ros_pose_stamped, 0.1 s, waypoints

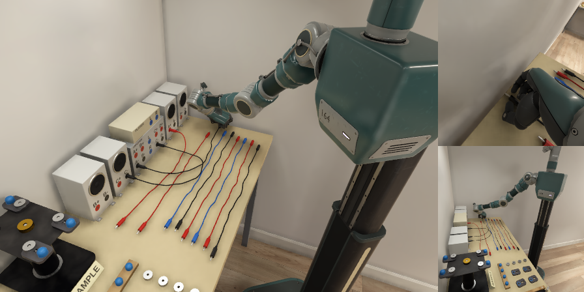R 140 -709 9, -12 -38 -92, -96 29 0, 10, tips 17 29 106, 17 65 108, 6 43 74, -10 41 66, -22 39 60. Base. Camera 475 440 776, -22 -77 -60, -97 25 4
pose: {position: {x: 0.1397, y: -0.7090, z: 0.0088}, orientation: {x: 0.582, y: -0.787, z: 0.120, w: 0.165}}
gripper: {position: 0.0100}
thumb: {thumb_x: 0.0170, thumb_y: 0.0293, thumb_z: 0.1062}
index: {index_x: 0.0174, index_y: 0.0651, index_z: 0.1082}
middle: {middle_x: 0.0063, middle_y: 0.0434, middle_z: 0.0740}
ring: {ring_x: -0.0095, ring_y: 0.0406, ring_z: 0.0664}
little: {little_x: -0.0216, little_y: 0.0388, little_z: 0.0595}
base: {forward: 0.0000, left: 0.0000, turn_left: 0.000}

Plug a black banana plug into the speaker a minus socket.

pose: {position: {x: 0.1399, y: -0.7095, z: -0.0040}, orientation: {x: 0.578, y: -0.790, z: 0.121, w: 0.164}}
gripper: {position: 0.0103}
thumb: {thumb_x: 0.0164, thumb_y: 0.0288, thumb_z: 0.1062}
index: {index_x: 0.0172, index_y: 0.0650, index_z: 0.1081}
middle: {middle_x: 0.0063, middle_y: 0.0437, middle_z: 0.0736}
ring: {ring_x: -0.0096, ring_y: 0.0406, ring_z: 0.0665}
little: {little_x: -0.0214, little_y: 0.0388, little_z: 0.0596}
base: {forward: 0.0002, left: -0.0002, turn_left: 0.000}
